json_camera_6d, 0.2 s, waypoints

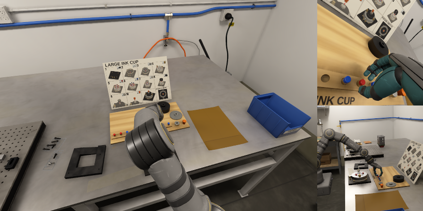R -7 105 830, 0 76 65, 27 -62 74, 21, tips 13 23 104, 20 56 105, 6 56 105. Base. Camera 661, 0 -76 -65
{"arm": {"position": [-0.007, 0.105, 0.830], "rotation": [-0.962, -0.178, 0.205, 0.272, -0.621, 0.735], "gripper": 0.021, "thumb": [0.013, 0.023, 0.104], "index": [0.020, 0.056, 0.105], "middle": [0.006, 0.056, 0.105]}, "base": [0.000, 0.000, 0.000]}

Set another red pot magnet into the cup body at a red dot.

{"arm": {"position": [-0.009, 0.112, 0.837], "rotation": [-0.960, -0.183, 0.211, 0.279, -0.620, 0.733], "gripper": 0.011, "thumb": [0.013, 0.027, 0.104], "index": [0.020, 0.052, 0.105], "middle": [0.006, 0.052, 0.105]}, "base": [0.001, 0.000, 0.001]}
